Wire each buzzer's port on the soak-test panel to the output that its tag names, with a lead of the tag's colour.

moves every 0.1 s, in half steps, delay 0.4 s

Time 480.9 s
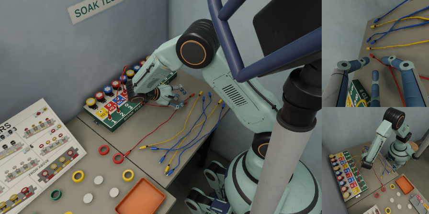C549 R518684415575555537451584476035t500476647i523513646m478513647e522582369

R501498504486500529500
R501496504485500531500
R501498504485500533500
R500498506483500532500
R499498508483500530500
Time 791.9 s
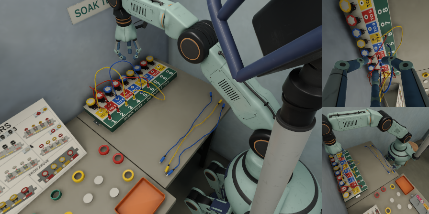C549 R460645443500600499506499400036t500473646i522512647m477513646e525592386

R498570489
R499564496
R501556498
R500540500
R500524500
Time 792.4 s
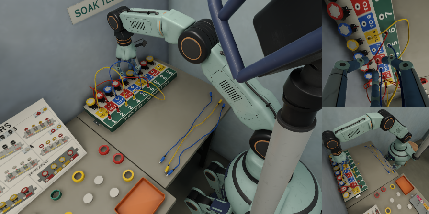C549 R459664438500600500502500400036t500473646i522512647m477513646e525589383

R500510500
hold
hold
R500504500t500505500i495497500m504498500
R500506500
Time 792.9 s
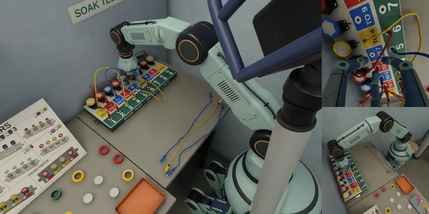C549 R459677437500600500502500400036t500473646i522512647m477513646e524591384

R500506500t500505500i495497500m504498500
R500506500t500505500i495497500m504498500
Rt500505500i495497500m504498500
Rt500505500i495497500m504498500
Rt500505500i495497499m504497500
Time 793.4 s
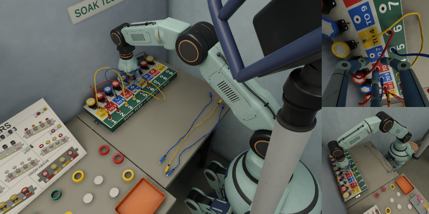C549 R459678437500600500502500400028t500477646i518510647m480512647e524592384

Rt500505500i495497499m504497500
Rt500505500i495497500m504497500
Rt500505500i496498500m505498500
Rt500505500i496498500m505498500
Rt500505500i495497500m505498500
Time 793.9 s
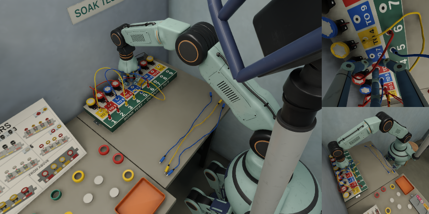C549 R459678437500600500502500400015t500485647i512507647m485509647e523592384

Rt500505500m505497500
Rt500505500i495497500m505497500
Rt500506500i494496499m505497500
R499496502t500507499m506496499
R499490502t500507498m507495498
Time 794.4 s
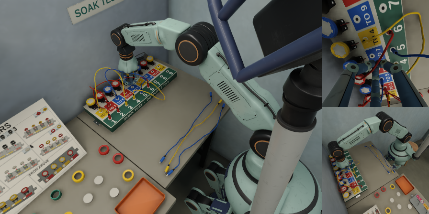C549 R459678437500600500502500400001t500491647i506504647m491505647e523592384

R499488502t500507496i491494495m508495496
R499488502t500511494i486491491m513492492
R499490502t500515492i481488488m517490489
R499490502t500516491i480488486m518489487
R499490502
